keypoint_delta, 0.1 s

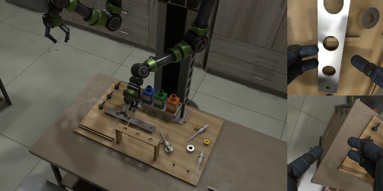R -411 976 1297, 14 99 2, 98 -14 12, 40, tips 0 -29 145, 12 28 147, -12 28 146. L -61 1238 1027, -11 97 -21, -46 -24 -86, 47, tips 0 32 132, 12 -32 134, -12 -32 134. Base. Camera 1298, 1 73 68, 100 -1 0

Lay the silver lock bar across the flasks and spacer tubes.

R500500500504499501495501500t500501500i500500500m500499500 L500501499497499496502500507t500503500i500497500m500497500 B500500500
